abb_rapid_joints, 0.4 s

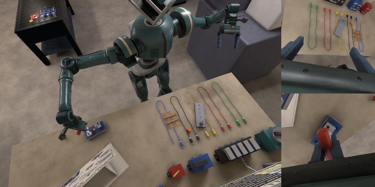R joints 85 112 -91 88 -88 84 21, 218 -663 152, 0 0 -100, -71 -71 -1, 16. L joints -11 60 53 133 -80 91 11, 343 339 321, 58 -45 -68, -42 -88 23, 110. Torso joints 484. Base. Camera 667 -466 1025, -45 22 -87, 56 83 -7
T_ROB_R: MoveAbsJ [84.8,112.1,-90.6,88.3,-87.6,84.4,21.0], vmax, fine, tool0;
T_ROB_R: g_MoveTo 15.8;
T_ROB_L: MoveAbsJ [-10.9,60.0,52.6,133.0,-79.7,91.3,10.6], vmax, fine, tool0;
T_ROB_L: g_MoveTo 110.0;
Set_torso [483.8];
Set_base [0.0,0.0,0.0];

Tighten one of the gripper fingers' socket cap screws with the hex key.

T_ROB_R: MoveAbsJ [84.6,112.3,-90.6,88.6,-87.5,84.4,-29.4], vmax, fine, tool0;
T_ROB_R: g_MoveTo 0.2;
T_ROB_L: MoveAbsJ [-11.0,59.8,52.5,133.1,-79.9,91.3,10.4], vmax, fine, tool0;
Set_torso [485.3];
Set_base [-0.2,-0.1,0.0];
